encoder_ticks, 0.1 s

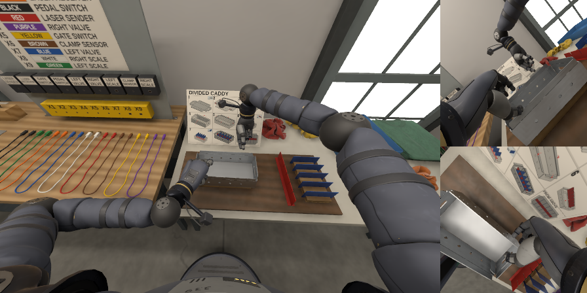R joints 87 13 -95 54 96 -90 36, 573 -79 914, -71 -6 -70, 70 6 -71, 24, tips 15 19 124, 15 74 126, 6 43 74, -10 41 66, -21 39 60. L joints 42 47 -86 137 -30 -68 78, 441 59 918, 61 -19 -77, -70 34 -63, 25, tips 15 -19 124, 15 -74 125, 6 -44 74, -10 -41 66, -21 -39 60. Torso joints 683. Base. Camera 130 3 1394, 68 2 -74, 3 -100 0
3033,2192,964,2665,3136,1025,2462,24,15,19,124,15,74,126,6,43,74,-10,41,66,-21,39,60,2525,2588,1071,3612,1712,1278,2934,25,15,-19,124,15,-74,125,6,-44,74,-10,-41,66,-21,-39,60,683,0,0,2048

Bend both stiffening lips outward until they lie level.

3026,2184,963,2646,3137,1023,2455,24,15,19,124,15,74,126,6,43,75,-10,40,65,-21,39,60,2459,2543,1068,3600,1586,1186,2978,25,15,-20,124,15,-74,125,6,-44,74,-10,-41,65,-21,-40,60,682,0,0,2048
